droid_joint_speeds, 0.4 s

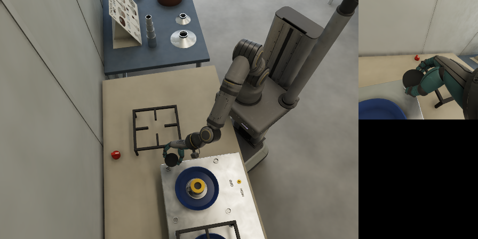R joints -8 24 11 111 102 -40 -20, 564 50 177, 50 18 -85, 34 -94 0, 52, tips 13 8 105, 18 73 105, 3 73 105. Torso joints 580. Base. Camera 765 376 1181, -30 -39 -87, -78 63 -2

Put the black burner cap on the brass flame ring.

[-0.36, 0.10, 0.15, -0.21, 0.13, -0.23, -0.06, 0.54, 0.000, 0.000, 0.000, 0.000, 0.000, 0.000, 0.000, 0.000, 0.000, 0.000, 0.000, 0.000, 0.000]
